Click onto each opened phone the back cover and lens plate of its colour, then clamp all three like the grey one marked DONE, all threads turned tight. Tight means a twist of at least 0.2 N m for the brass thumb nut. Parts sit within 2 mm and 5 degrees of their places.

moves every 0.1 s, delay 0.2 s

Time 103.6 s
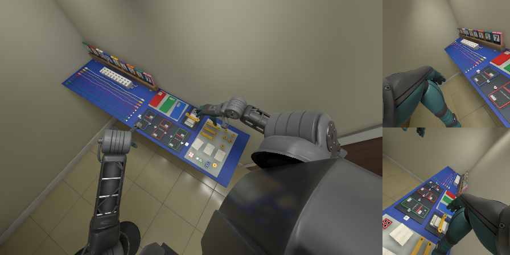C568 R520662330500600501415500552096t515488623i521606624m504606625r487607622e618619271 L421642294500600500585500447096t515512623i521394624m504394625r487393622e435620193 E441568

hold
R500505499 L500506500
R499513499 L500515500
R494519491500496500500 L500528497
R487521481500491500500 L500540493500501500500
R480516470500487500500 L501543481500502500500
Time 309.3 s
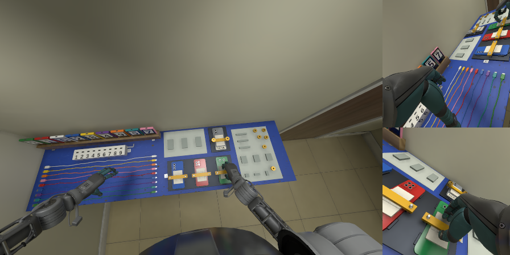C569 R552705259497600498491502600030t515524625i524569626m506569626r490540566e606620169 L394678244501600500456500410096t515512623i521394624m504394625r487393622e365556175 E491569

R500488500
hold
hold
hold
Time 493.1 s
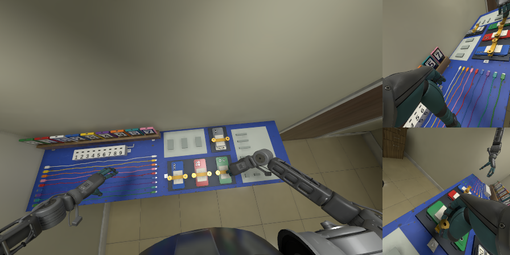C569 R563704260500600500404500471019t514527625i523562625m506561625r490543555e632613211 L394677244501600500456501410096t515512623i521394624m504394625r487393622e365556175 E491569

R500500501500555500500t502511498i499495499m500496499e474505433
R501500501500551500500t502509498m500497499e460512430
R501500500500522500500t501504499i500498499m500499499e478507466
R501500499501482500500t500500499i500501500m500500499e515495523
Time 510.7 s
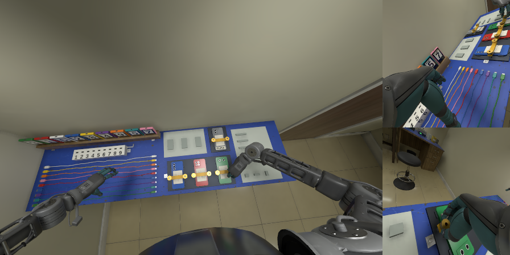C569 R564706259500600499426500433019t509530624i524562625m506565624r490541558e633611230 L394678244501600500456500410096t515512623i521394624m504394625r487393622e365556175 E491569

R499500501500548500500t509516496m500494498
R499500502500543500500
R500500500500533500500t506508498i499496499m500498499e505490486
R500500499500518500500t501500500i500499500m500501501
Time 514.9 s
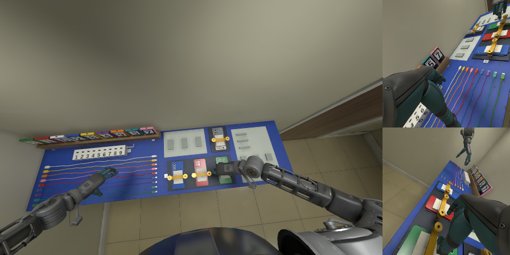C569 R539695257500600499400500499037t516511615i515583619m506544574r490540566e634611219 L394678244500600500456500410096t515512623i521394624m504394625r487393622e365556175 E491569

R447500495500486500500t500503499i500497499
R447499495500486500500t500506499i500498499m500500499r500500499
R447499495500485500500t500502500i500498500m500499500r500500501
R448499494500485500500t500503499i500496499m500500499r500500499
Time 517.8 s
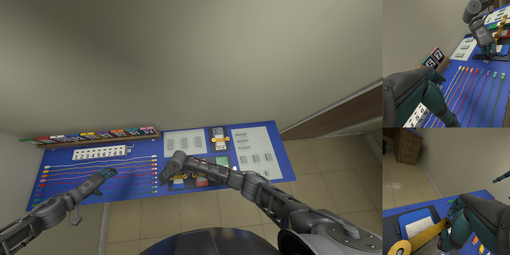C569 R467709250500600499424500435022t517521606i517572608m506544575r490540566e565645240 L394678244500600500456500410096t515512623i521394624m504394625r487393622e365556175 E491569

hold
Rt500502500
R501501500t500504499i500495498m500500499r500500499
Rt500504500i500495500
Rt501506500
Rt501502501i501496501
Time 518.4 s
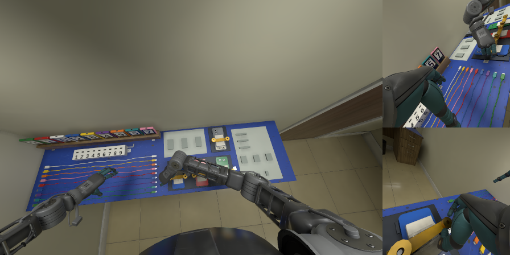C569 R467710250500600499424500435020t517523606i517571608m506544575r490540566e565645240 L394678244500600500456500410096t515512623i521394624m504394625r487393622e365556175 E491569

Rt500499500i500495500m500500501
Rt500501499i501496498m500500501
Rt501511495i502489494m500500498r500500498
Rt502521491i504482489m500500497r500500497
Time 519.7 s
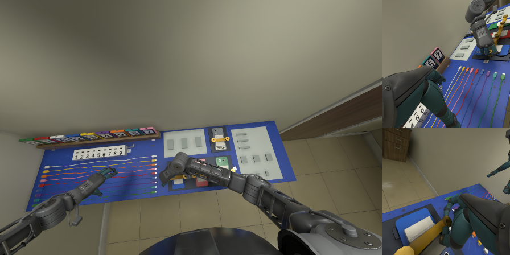C569 R467710251500600499416499446009t516529607i526562608m506543567r490540559e568646237 L394677244500600500456500410096t515512623i521394624m504394625r487393622e365556175 E491569

R498500500500509500500t505509496i501491496m500501498r500501499
R499500500500509500500t504508496i501491496
R499500500500509500500t504507496i501492496m500501499r500501499
R499501500500509500500r500501499
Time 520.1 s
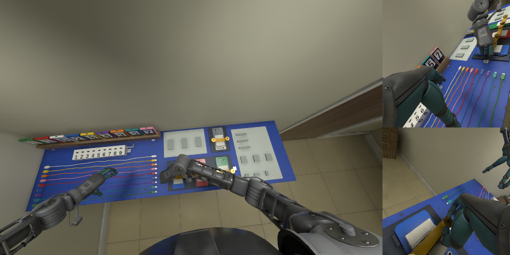C569 R467710250500600499410500456010t515529607i518564608m506544564r490542557e570646233 L394678244501600500456500410096t515512623i521394624m504394625r487393622e365556175 E491569

R499500500500509500500
R499500499500508500500
R498500499500505500500t505509496i502489496
Rt505510495i502489495
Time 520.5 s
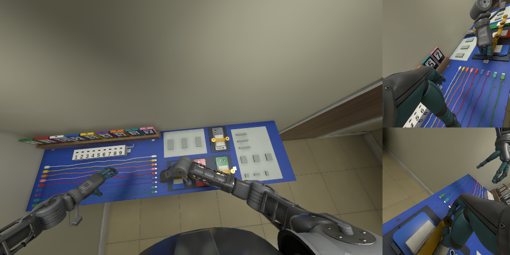C569 R467710250500600499406500467011t515529606i518564608m506545563r490543556e571647230 L394678244501600500456500410096t515512623i521394624m504394625r487393622e365556175 E491569

hold
R499500499
R499500499500502500500
R499500499500504500500
R499500499500507500500
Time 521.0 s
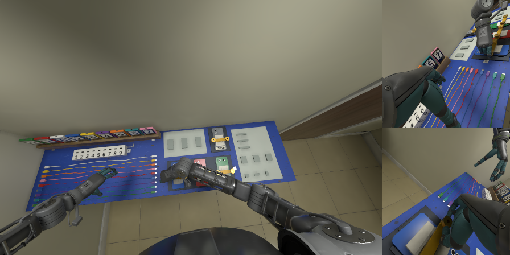C569 R467710250500600499404500471011t515529606i518564608m506545563r490543556e571647229 L394678244501600500456500410096t515512623i521394624m504394625r487393622e365556175 E491569

R498500499500509500500
R498500499500509500500
R499500499500509500500
R499500499500509500500
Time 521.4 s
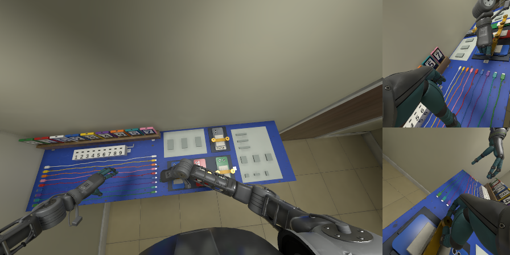C569 R468710251500600499402500478011t515529606i518564608m506545563r490543556e572648226 L394678244501600500456500410096t515512623i521394624m504394625r487393622e365556175 E491569

R499500497500509500500
R499500497500509500500
R499500497500509500500
R499500496500509500500
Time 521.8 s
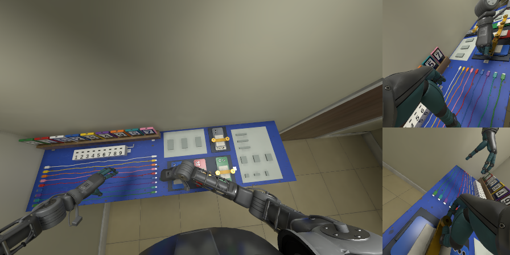C569 R468710251500600499400500490010t516529606i518564608m506545563r490543556e573648222 L394678245501600500456501410096t515512623i521394624m504394625r487393622e365556175 E491569

R499500496500508500500t505509496i501490496
R498500496500508500500
R498500496500509500500
R498500496500509500500
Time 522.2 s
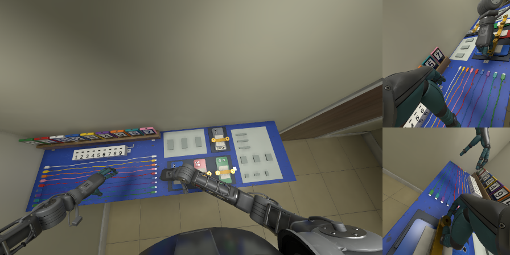C569 R468710251499600500400499502010t515529606i518564607m506545563r490543556e573648217 L394678245501600500456501410096t515512623i521394624m504394625r487393622e365556175 E491569

Rt506509496i501492497
R498500494t506508496
Rt506507497i501494498
hold
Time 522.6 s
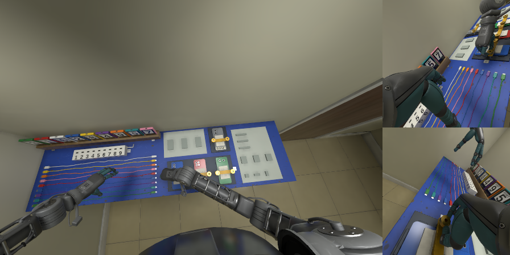C569 R468710252499600500401499513009t516529606i518562607m506545563r490543556e572648213 L394678245501600500456501410096t515512623i521394624m504394625r487393622e365556175 E491569

Rt504505498i501496498
Rt501502499i500498499
Rt500499500i500501500
Rt500497500i500502500
Rt500495499i499504499
Rt501491499i499509499m500499505r500498504
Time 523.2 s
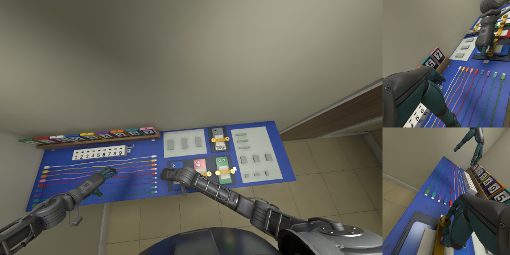C569 R468710252499600500401499513011t515528607i517564608m506545563r490543556e572648213 L394678245501600500456501410096t515512623i521394624m504394625r487393622e365556175 E491569

Rt501491499m500498507r500499505
Rt501495500i499505500m500498508r500500507
R501500500500497499500t501500500i500501500m500500506r500499506
R500500499500483500500t500503500m500501504r500499505
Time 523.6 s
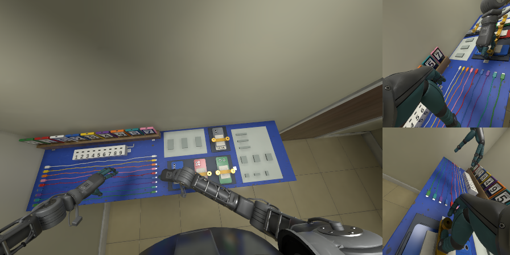C569 R467710251499600500401499513024t516519606i517573607m506543568r490542559e572648212 L394677244500600500456500410096t515512623i521394624m504394625r487393622e365556175 E491569

R500501500500467500500i500499500
R500501502500458500500m500500502r500499502e495495555
R500500500500459500500m500500501
R499499499500473501500
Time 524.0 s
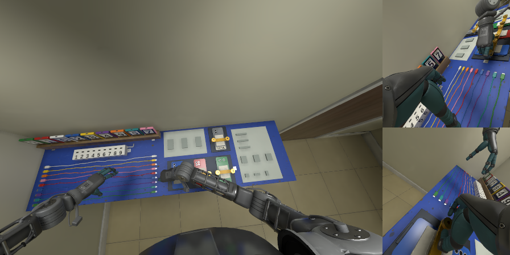C569 R467710250500600500402500481022t516521606i517573607m506544573r490541565e573648223 L394678244500600500456500410096t515512623i521394624m504394625r487393622e365556175 E491569

hold
R502500499499498500500t501500500
hold
R500500501
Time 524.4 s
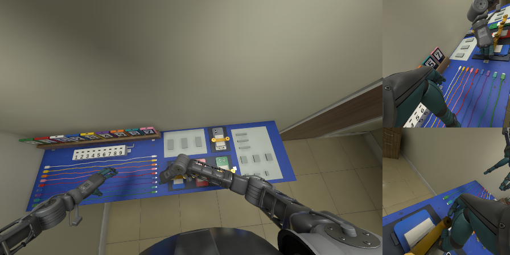C569 R467710250499600500413500452021t516522606i517572607m506543574r490540566e569646235 L394677244500600500456500410096t515512623i521394624m504394625r487393622e365556175 E491569

Rt500501500
Rt500504499i501496499m500500499r500500499
R499501500t500504500i500496500m500501500r500501500
Rt500505500i500498500m499500500
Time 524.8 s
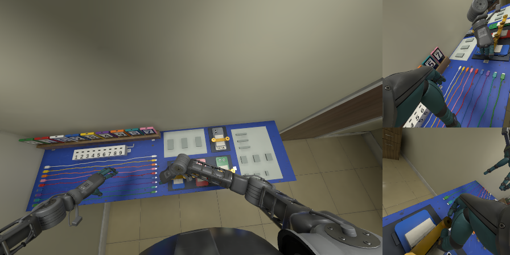C569 R467710250499600500413499451021t517522606i517572607m506543574r490540566e569646236 L394677244500600500456500410096t515512623i521394624m504394625r487393622e365556175 E491569

Rt501510497i502491497m500500498r500500498
Rt502519493i503483492m500500497r500500497
Rt502522490i504480489
Ri503483491m500500497r500500497
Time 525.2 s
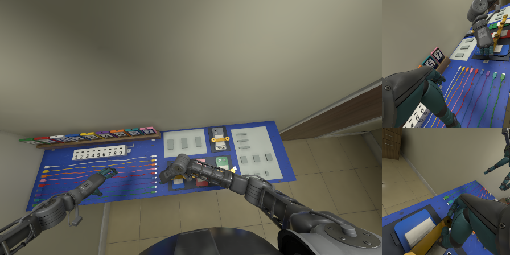C569 R467710250500600500413500451012t517528605i518565606m506544573r490540565e569646236 L394677244501600500456500410096t515512623i521394624m504394625r487393622e365556175 E491569

R499499500t503523490i504480490m500500497r500500497
R499499500500504500500t503522489m500500497
R498499500500507500500i504480489m500500497r500500497
R498500500500508499500t503521489m500500497
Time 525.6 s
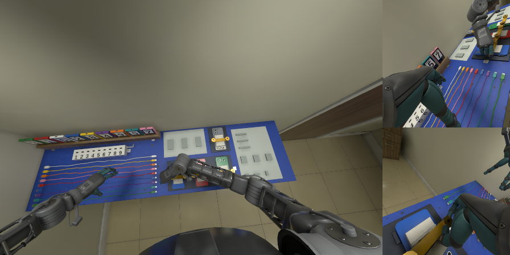C569 R467710250499600499413499452010t517530606i518565606m506544569r490541561e569646236 L394678244501600500456500410096t515512623i521394624m504394625r487393622e365556175 E491569

R498500500500508499500t503520490i504481490m500500497r500501497
R498500500501509500500t503519490i503483490m500500497
R498500501501509500500t503518491i503484491r500501498
R498500501500509499500m500501498r500501498
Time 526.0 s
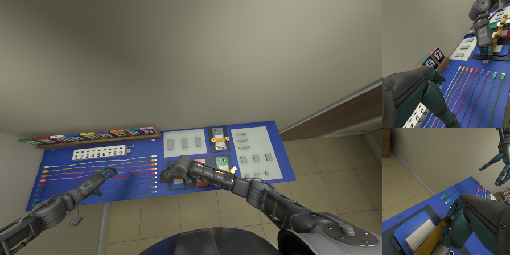C569 R467710250499600499408499461011t515529606i518565607m506544565r490541558e571646233 L394678244501600500456500410096t515512623i521394624m504394625r487393622e365556175 E491569

R499500498500509499500t503516492i498485492
R498499500500509500500t505516493i503487494r500501499
R498499501500509500500t505515493
R498499501500509500500i502488494
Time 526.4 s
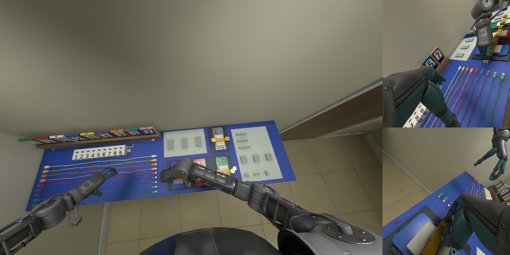C569 R468710251500600499404500473010t514530605i518564606m506545563r490542556e572647229 L394677244501600500456500410096t515512623i521394624m504394625r487393622e365556175 E491569

R498499500500509500500t506514494
R498499500500509500500
R497499501500509500500i501488495
Ri502489495
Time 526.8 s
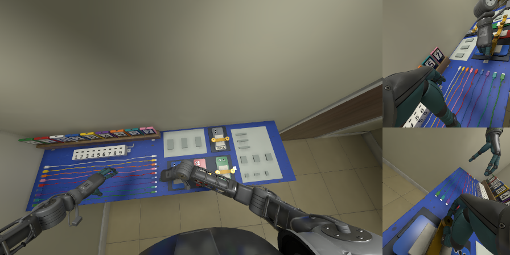C569 R468710251500600499401500484010t514530606i518564606m506545563r490543556e573648226 L394678244501600500456500410096t515512623i521394624m504394625r487393622e365556175 E491569

R498499498500503501500t505513494
hold
hold
R498499496500500500500t503509497i501492497
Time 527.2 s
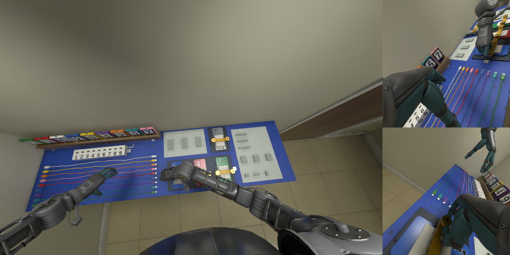C569 R468710251500600500400500491010t516530606i518564606m506545563r490543556e573648223 L394677244501600500456501410096t515512623i521394624m504394625r487393622e365556175 E491569

Rt501503499i500497499
Rt500499500i500501500
Rt500496501i500503500
Rt500495500i500504499
R498500498t501492500i499507500m500499505r500498504
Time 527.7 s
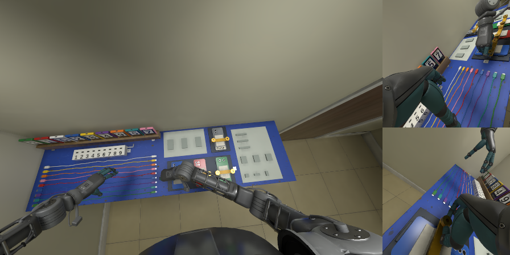C569 R468710251500600500400500491012t515529606i518565607m506545563r490543556e573648223 L394678244501600500456500410096t515512623i521394624m504394625r487393622e365556175 E491569

Rt502493499m500498507r500497506
Ri499503501m500498508r500498508
R500500500500497500500t501499500m500500506
R500500499500480500500t500501500m500501504r500500504
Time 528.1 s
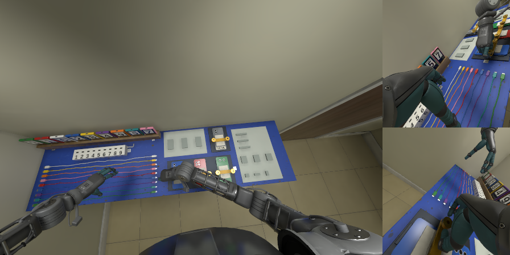C569 R467710251500600499400499491023t516520606i517572607m506543568r490540560e573648222 L394677244500600500456500410096t515512623i521394624m504394625r487393622e365556175 E491569

R500500500501465500500t500502500
R500500503500473500500m500500502r500500502
R500500500499489500500m500500501
hold
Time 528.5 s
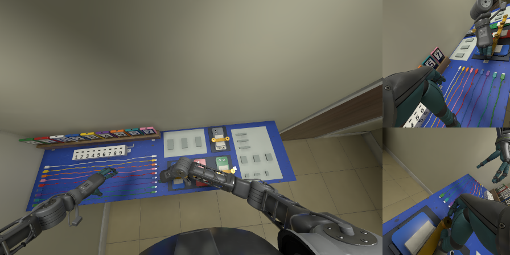C569 R467710251500600501408500461022t517521606i517572607m506544573r490540565e571647232 L394677245500600500456501410096t515512623i521394624m504394625r487393622e365556175 E491569

hold
hold
hold
Rt500502500i500498500
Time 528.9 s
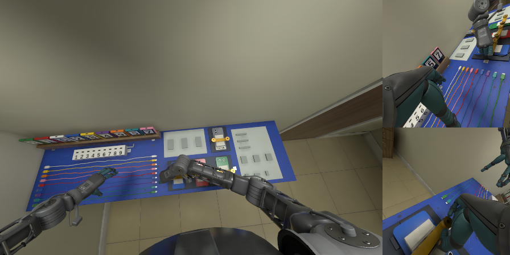C569 R467710250500600499410500457022t517521606i517572607m506544574r490540566e570646235 L394677244500600500456500410096t515512623i521394624m504394625r487393622e365556175 E491569

Rt500507499i501493498m500500498r500500498
Rt500503500i500497500m500500499r500500499
Rt501508498i501493498m500500498r500500498
Rt500497501i500497502m500500501r500500501
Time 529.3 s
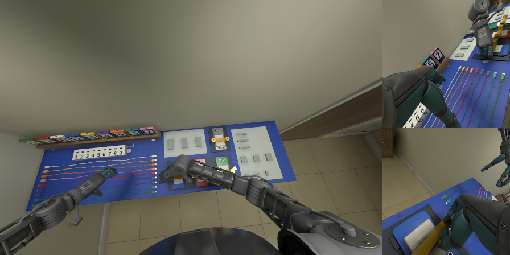C569 R467710250500600499410500457016t517525606i517568606m506544573r490540565e570646235 L394677244500600500456500410096t515512623i521394624m504394625r487393622e365556175 E491569

Ri500496501
Rt500501500i500498500
Rt501514496i502489494m500500498r500500498
Rt503524490i504481488m500500497r500500497
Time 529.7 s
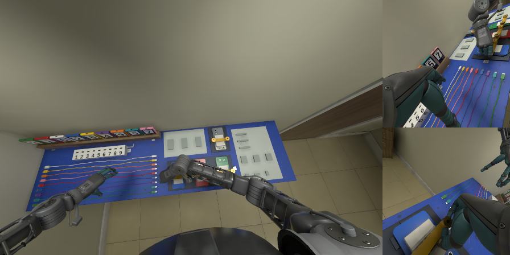C569 R467710250500600499410499457016t517524606i518564608m506543573r490540566e570646235 L394677244500600500456500410096t515512623i521394624m504394625r487393622e365556175 E491569

Rt503524489i504480488m500500497
R500499499500501500500t503522490i504480489m500500497r500500497
R500499499500504500500t502520491i503482490m500500497r500500497
R499499499500507500500t502518492i503483491m500500497
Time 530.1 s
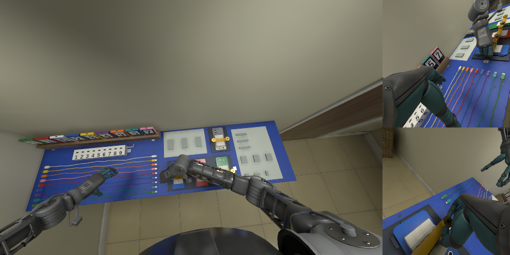C569 R467710251500600499409500457010t517529606i519563606m506544571r490540563e570646235 L394677244500600500456500410096t515512623i521394624m504394625r487393622e365556175 E491569

R499499499500508500500t502516492i503484492m500500497r500500497
R499499500500509500500t503515493i503486493m500500497
R499499499500509500500t503513494i502487494m500500497r500501497
R500500497500508500500t502512495i496488494m500500497e502502486
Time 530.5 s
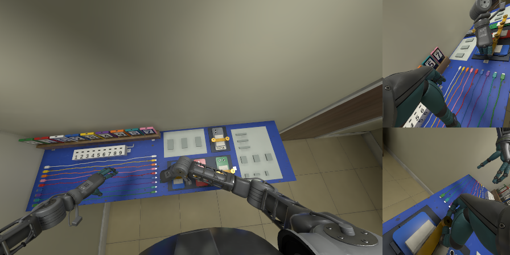C569 R467710251500600500406500466010t516529606i523563607m506544567r490540559e571646233 L394677244501600500456500410096t515512623i521394624m504394625r487393622e365556175 E491569

R499500498500508500500t502510495i498489495m500501498
R499500499500508500500i499490495r500501499
R499500500500509500500t504509496m500501499
R498500500500509500500t505508496i501491496r500501499
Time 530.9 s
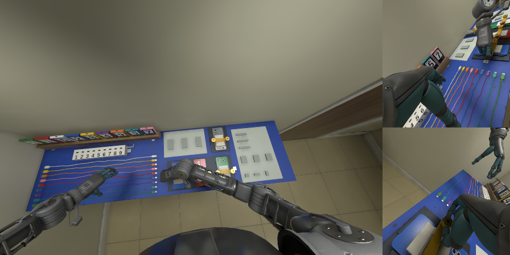C569 R468710251500600499403500478010t515529607i518564607m506544563r490541557e572647228 L394678244501600500456500410096t515512623i521394624m504394625r487393622e365556175 E491569

R498500500500509500500r500501499
R499500499500509500500
R499500497500509500500
R499500497500507500500
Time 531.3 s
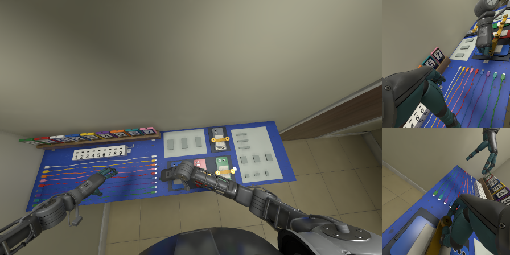C569 R467710251500600500401500489010t516529607i518563607m506545563r490543556e573648224 L394678245501600500456501410096t515512623i521394624m504394625r487393622e365556175 E491569

hold
hold
Rt503506497i501493497
Rt501502499i500497499
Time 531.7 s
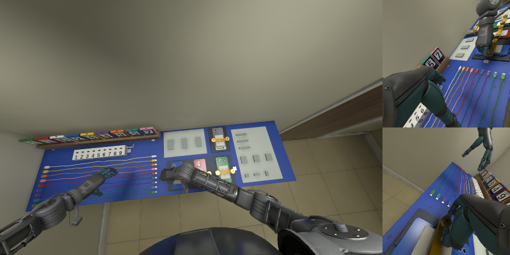C569 R468710251500600500400500497010t515529607i518563607m506545563r490543556e573648221 L394678244501600500456501410096t515512623i521394624m504394625r487393622e365556175 E491569

Rt500499500i500501500
Rt500496500i500503500
Rt500494501i499505500
Rt501492501i499508500m500499505r500498504
Rt502493500m500499506r500497506
Rt502497499m500500507r500498508
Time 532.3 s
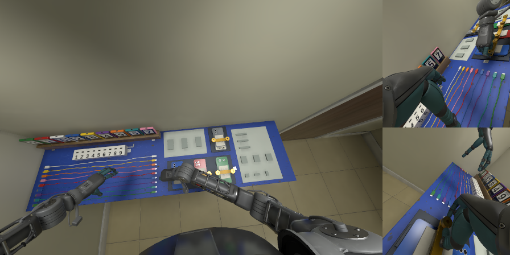C569 R467710251500600500400500497017t514524607i517568608m506545563r490543556e573648220 L394678244500600500456500410096t515512623i521394624m504394625r487393622e365556175 E491569

R500499500t502501499i500501500m500500506
R500492500t501502499m500500505r500500504
R500486500500499500500
R503488501500496500500m500500502r500500502
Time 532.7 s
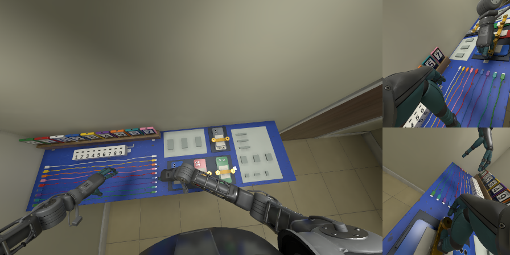C569 R467710250500600500400500497023t517520607i517573608m506544571r490540564e573648220 L394678244500600500456500410096t515512623i521394624m504394625r487393622e365556175 E491569

R505493501500491500500
R508497501500487500500
R509499501500484500500
R510500500500482500500
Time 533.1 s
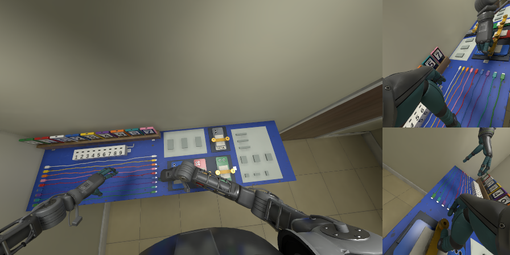C569 R469705251500600500401500488022t517521606i517573608m506544574r490540566e575648223 L394678244501600500456500410096t515512623i521394624m504394625r487393622e365556175 E491569

R510500501500481500500
R510500501500481500500
R510499501499481500500
R511500500499481500500
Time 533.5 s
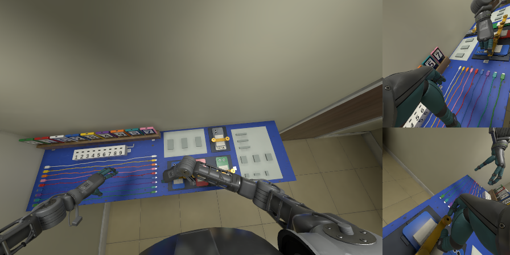C569 R473705251500600500407500463022t517521606i517573608m506544574r490540566e577646232 L394678244501600500456500410096t515512623i521394624m504394625r487393622e365556175 E491569

R511500501500481500500
R510500501500481500500
R509499501500481500500
R509499501500482500500
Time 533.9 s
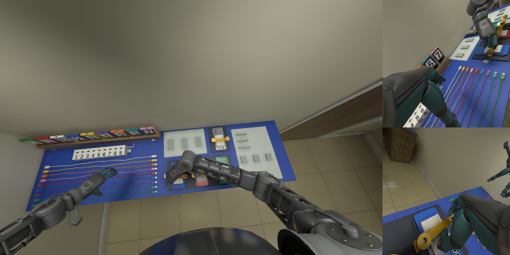C569 R477705251500600500421500439022t517521606i517573608m506544574r490540566e578644240 L394678244500600500456500410096t515512623i521394624m504394625r487393622e365556175 E491569

R510499500500482500500
R511500500500481500500
R510500501500481500500
R510500501500481500500
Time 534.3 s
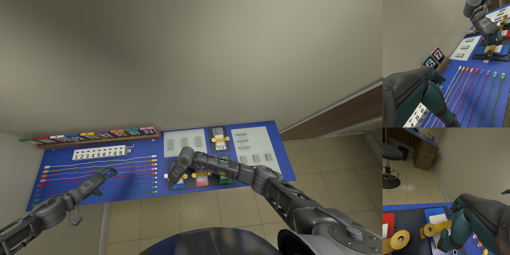C569 R481705251499600500441500420022t517521606i517573608m506544574r490540566e576642246 L394678244500600500456500410096t515512623i521394624m504394625r487393622e365556175 E491569

R510500501500482500500
R510499500500482499500
R510499501500481499500
R509499501499482500500
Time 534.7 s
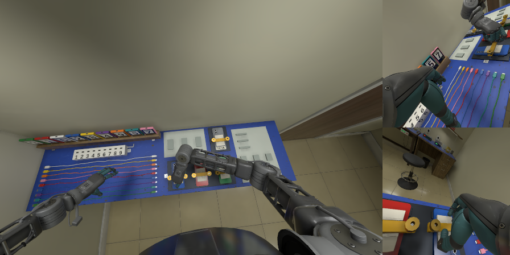C569 R486705252499600500465500406022t517521606i517573608m506544574r490540566e574640251 L394678244500600500456500410096t515512623i521394624m504394625r487393622e365556175 E491569

R509500501500483500500
R508504500500486500500
R505508500500490500500
R503512500500495500500
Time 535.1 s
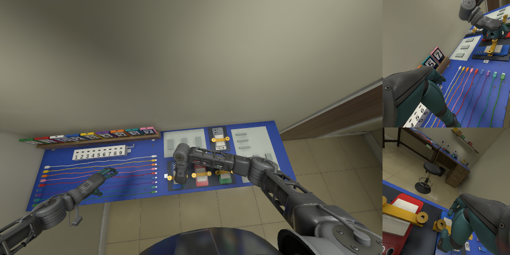C569 R489705252499600500490500401022t517521606i517573608m506544574r490540566e572638255 L394678244500600500456500410096t515512623i521394624m504394625r487393622e365556175 E491569

R501514500
R500510499
hold
hold
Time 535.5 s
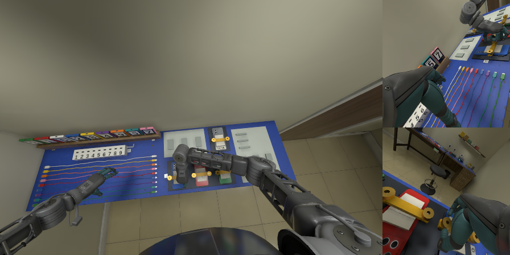C569 R491710252499600500497500400022t517521606i517573608m506544574r490540566e570638255 L394678244500600500456500410096t515512623i521394624m504394625r487393622e365556175 E491569

hold
Rt500502500i500498499
R500501501t500507499i501493498m500500498r500500498
Rt501510500i501490500m500500501r499500500
Rt500507498i501494498m500500499r500500499
Rt501514495i502488495m500500497r500501498
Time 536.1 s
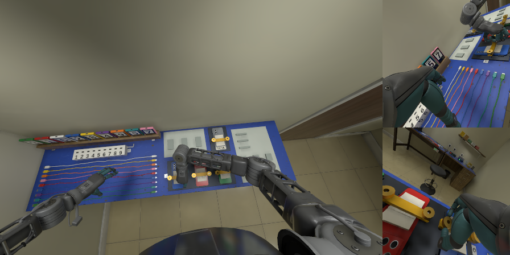C569 R491710252499600500496500400017t517525606i517569606m506544573r490540565e570638255 L394678244500600500456500410096t515512623i521394624m504394625r487393622e365556175 E491569

Rt502521490i504482489r500500497
Rm500500497r500500497
Rt503523489i504479489m500500497r500500497
R500500499500503500500i504478488m500500497r500500497
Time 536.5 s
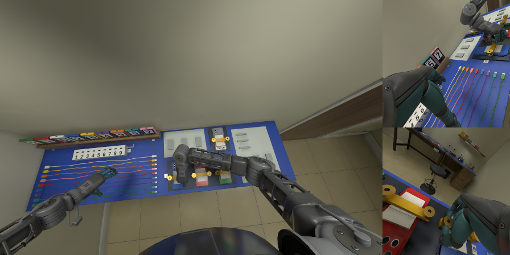C569 R490710252499600500496500400010t517530606i518565606m506544570r490541563e569638255 L394678244500600500456500410096t515512623i521394624m504394625r487393622e365556175 E491569

R500500499500507500500t503521489i504479488m500500497
R501500498500508499500t502520489i503480489m500500497r500501497
R501501498500508499500t502519490i502481490m500500497
R500500499501509500500t503518491i503482491m500500497r500501497
